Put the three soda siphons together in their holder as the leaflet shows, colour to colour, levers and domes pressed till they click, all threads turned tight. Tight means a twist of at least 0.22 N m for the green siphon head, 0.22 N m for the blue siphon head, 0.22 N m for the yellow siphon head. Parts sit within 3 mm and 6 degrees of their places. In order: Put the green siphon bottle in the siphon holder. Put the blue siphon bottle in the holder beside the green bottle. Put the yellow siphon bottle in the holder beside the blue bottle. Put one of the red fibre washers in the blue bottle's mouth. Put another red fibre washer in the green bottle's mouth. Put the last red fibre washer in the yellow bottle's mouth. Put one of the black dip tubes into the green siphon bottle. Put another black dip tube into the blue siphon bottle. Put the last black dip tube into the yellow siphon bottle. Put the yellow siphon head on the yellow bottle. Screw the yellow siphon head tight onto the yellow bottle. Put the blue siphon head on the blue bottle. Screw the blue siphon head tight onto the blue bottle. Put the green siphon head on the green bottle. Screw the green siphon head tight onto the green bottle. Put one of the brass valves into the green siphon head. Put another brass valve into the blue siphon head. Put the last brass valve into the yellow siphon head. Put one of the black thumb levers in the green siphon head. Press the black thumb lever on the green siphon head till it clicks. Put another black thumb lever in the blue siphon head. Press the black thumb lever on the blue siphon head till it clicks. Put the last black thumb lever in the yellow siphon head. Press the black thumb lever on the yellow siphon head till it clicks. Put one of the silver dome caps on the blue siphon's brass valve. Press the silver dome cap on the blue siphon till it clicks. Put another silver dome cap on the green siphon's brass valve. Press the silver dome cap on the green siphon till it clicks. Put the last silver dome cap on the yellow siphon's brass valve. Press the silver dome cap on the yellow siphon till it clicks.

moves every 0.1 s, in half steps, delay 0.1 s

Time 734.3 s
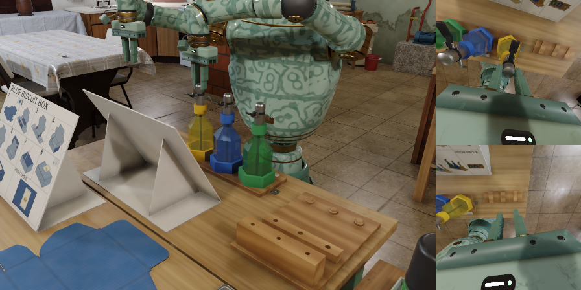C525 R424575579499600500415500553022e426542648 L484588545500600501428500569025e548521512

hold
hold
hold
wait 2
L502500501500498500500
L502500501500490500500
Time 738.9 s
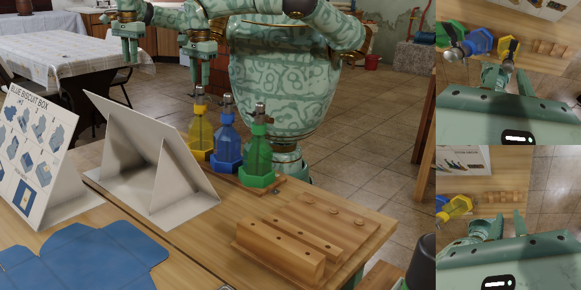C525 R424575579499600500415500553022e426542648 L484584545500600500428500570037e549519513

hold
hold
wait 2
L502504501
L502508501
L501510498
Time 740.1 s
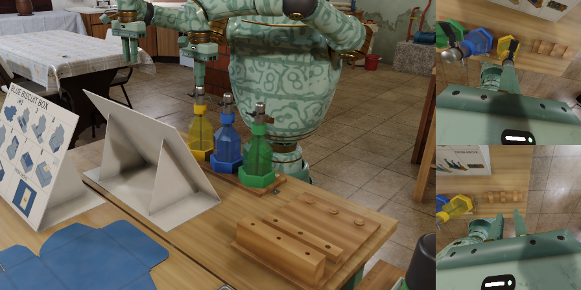C525 R424575579499600500415499553022e426542648 L484585545499600501428499570000e549519512

hold
hold
hold
L503510500
L502494501500500500500
L502484501
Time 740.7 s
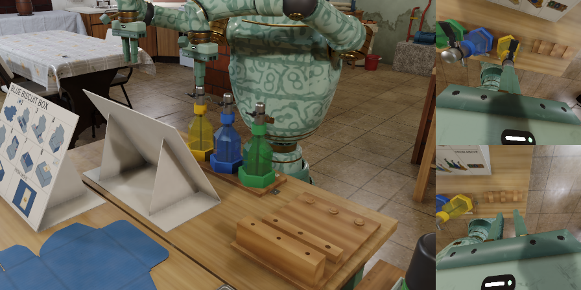C525 R424575579499600500415500553022e426542648 L484585545500600501428499569000e549519512

L502478501
L502484501
hold
hold
hold
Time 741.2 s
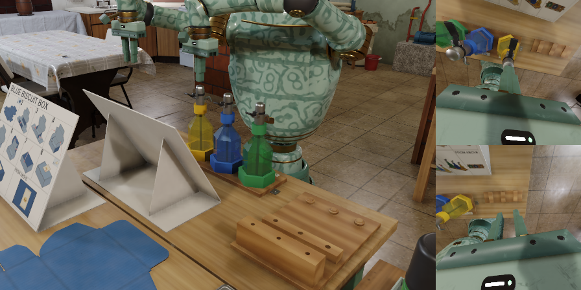C525 R424575579499600500415500553022e426542648 L484582545499600501428499570000e550518513

L515490489500500500540
L532482474498500499540
L552470456498500499540
L564464446500500500520
L570460442
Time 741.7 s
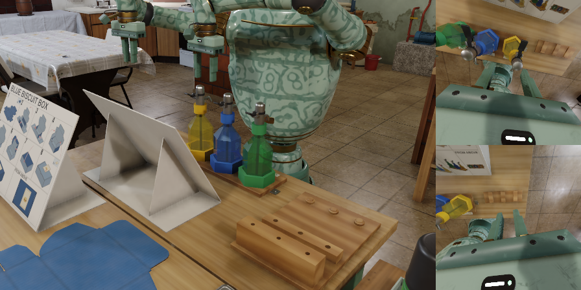C525 R424575579499600500415500553022e426542648 L490579540500600500428500569058e556515508

L567462445
L555470456
L539476467
L524486480
L514492488
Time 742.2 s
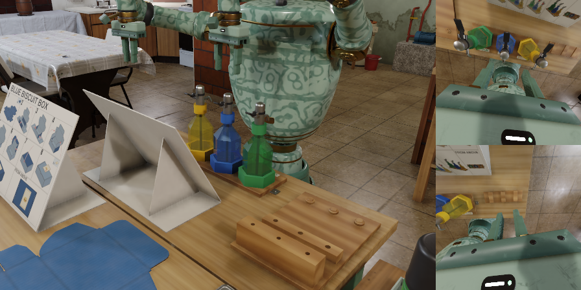C525 R424575579499600500415500553022e426542648 L506570527499600500428499569060e574510499

L506496495
hold
hold
hold
hold
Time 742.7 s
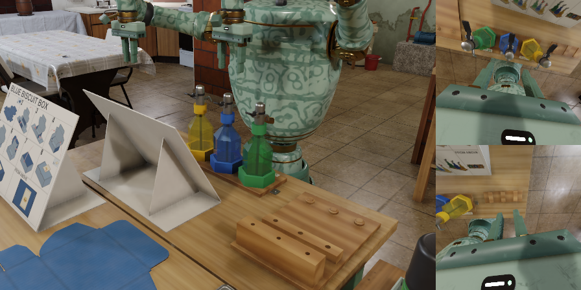C525 R424575579499600500415500553022e426542648 L507569525500600500428499569060e576510499

hold
hold
hold
hold
hold
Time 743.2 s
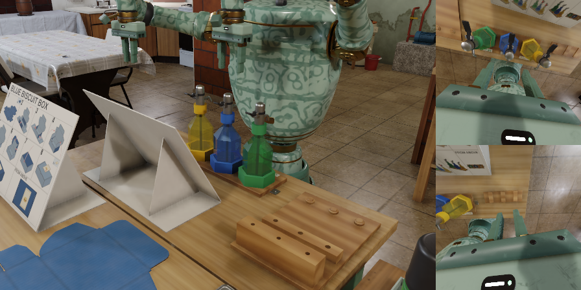C525 R424575579499600500415500553022e426542648 L507569525500600500428500569060e576510499

done
